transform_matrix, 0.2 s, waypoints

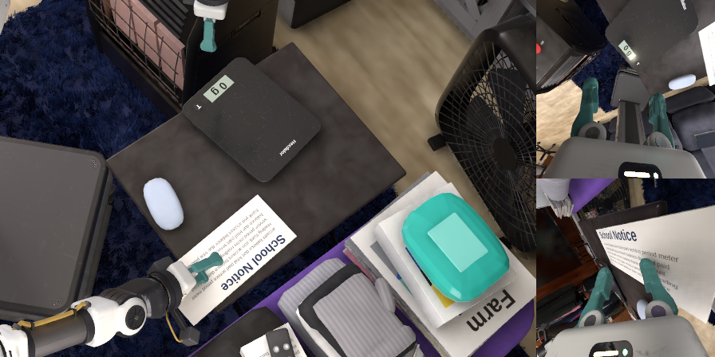R 523 -152 688, 57 59 -57, -39 -41 -82, 39. L 472 204 887, 0 0 -100, 0 -100 0, 72. Camera 592 -464 1929, 1 37 -93, 99 15 7
right matrix: 0.723 -0.393 0.568 0.523 -0.691 -0.413 0.594 -0.152 0.001 -0.822 -0.570 0.688; gripper: 0.039
left matrix: 1.000 0.000 -0.002 0.472 0.000 -1.000 0.000 0.204 -0.002 0.000 -1.000 0.887; gripper: 0.072

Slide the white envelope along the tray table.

right matrix: 0.723 -0.394 0.568 0.522 -0.691 -0.412 0.594 -0.153 0.000 -0.822 -0.570 0.688; gripper: 0.040
left matrix: 1.000 0.000 -0.001 0.473 0.000 -1.000 0.000 0.204 -0.001 0.000 -1.000 0.887
